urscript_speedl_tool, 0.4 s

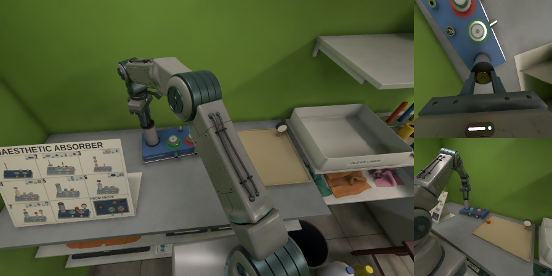R -256 539 603, -1 100 -1, -18 -1 -98, 35. Base. Camera 723, 0 73 68, 100 0 0

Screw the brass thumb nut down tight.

speedl(in_tool([0.000, 0.001, -0.001, 0.00, 0.01, -1.96]), a=5)
rq_move(174)
set_base([0.000, 0.000, 0.000])
